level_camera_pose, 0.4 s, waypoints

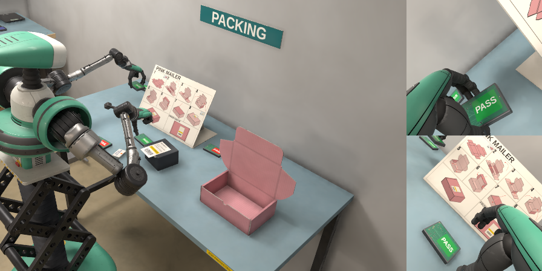R -227 942 1519, 12 97 22, 43 -25 87, 76, tips 15 2 125, 23 93 126, 6 93 125, -10 40 67, -21 39 60. L -315 944 1971, 3 100 1, -78 3 -63, 51, tips 15 -10 124, 24 -75 125, 7 -75 125, -10 -42 56, -22 -41 51. Base. Camera 1911, 3 54 84, 100 -6 0
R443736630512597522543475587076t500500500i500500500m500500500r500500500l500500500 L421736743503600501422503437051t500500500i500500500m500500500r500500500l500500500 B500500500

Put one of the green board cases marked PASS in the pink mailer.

R438738637522595520575470559076 L421736743503600501422503437036t501478497i499512497m500511497l501500500
